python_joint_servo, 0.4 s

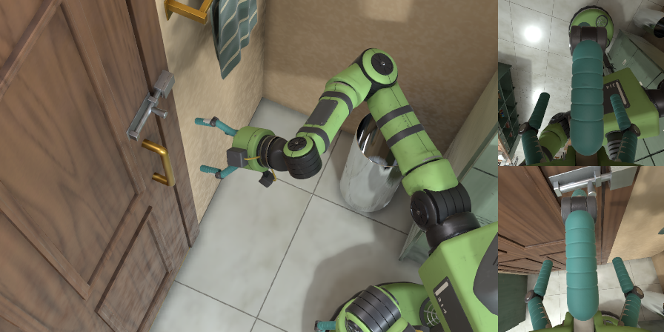R joints 17 93 8 128 -133 95 -127, 451 -504 1339, 62 -61 -50, -54 -79 29, 102. L joints 149 5 -103 72 148 -103 67, 349 -27 1453, 0 0 -100, 0 -100 0, 102. Torso joints 879. Camera 598 113 2894, -12 -32 -94, -94 35 0
right.servo_j([0.289, 1.615, 0.138, 2.233, -2.313, 1.649, -2.223])
right.gripper.move(0.102)
left.servo_j([2.608, 0.086, -1.801, 1.251, 2.588, -1.801, 1.162])
left.gripper.move(0.102)
torso.move(0.879)

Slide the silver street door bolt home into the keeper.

finish()
